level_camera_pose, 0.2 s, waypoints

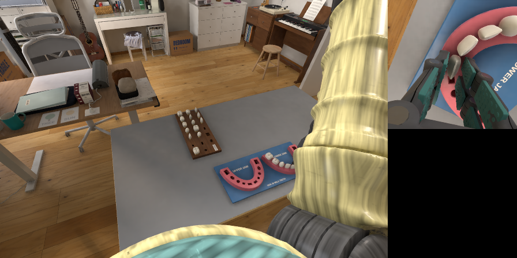R 522 750 519, 0 100 -3, -58 3 81, 22. Base. Head -30 45. Camera 810, 0 71 71, 100 0 0
R630687380500600497442503581022 B500500500 E500500

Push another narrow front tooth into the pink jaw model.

R631685380500600497442503582022 E499500
